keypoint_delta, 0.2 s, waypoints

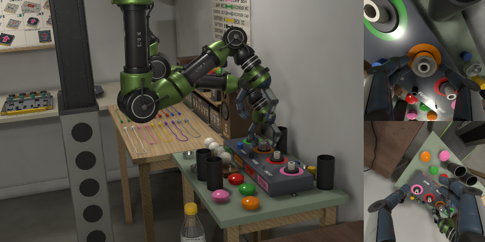R 205 415 1342, 0 100 0, -87 0 50, 57, tips 0 -38 146, 12 37 147, -12 37 147. L 281 631 1658, 0 100 0, 88 0 -48, 57, tips 0 37 146, 12 -37 147, -12 -37 147. Base. Camera 713, -2 30 95, 100 6 0

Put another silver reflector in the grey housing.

R501501501505499498497499502t500500500i500500500m500500500 L500482500504500498496500502t500500500i500500500m500500500 B500500500
